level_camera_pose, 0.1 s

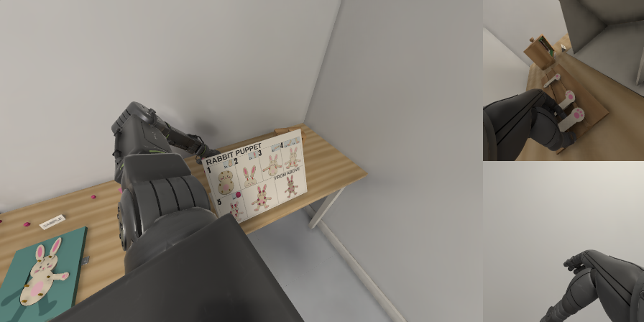R 561 121 -40, 27 21 94, 96 -5 -27, 81, tips 13 -10 103, 18 89 104, 3 90 105, -11 90 102, -24 88 86. L -123 643 578, 3 100 -5, -89 0 -46, 14, tips 12 -21 105, 13 -57 105, 5 -37 62, -8 -34 55, -18 -33 50. Base. Head 56 46. Camera 669, 0 72 69, 100 0 0
R640530240527521594596495473081t500500500i500500500m500500500r500500500l500500500 L469661395503600495411500454014t500500500i500500500m500500500r500500500l500500500 B500500500 E500500

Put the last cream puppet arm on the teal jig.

L469657394503600495411500455014 E499500
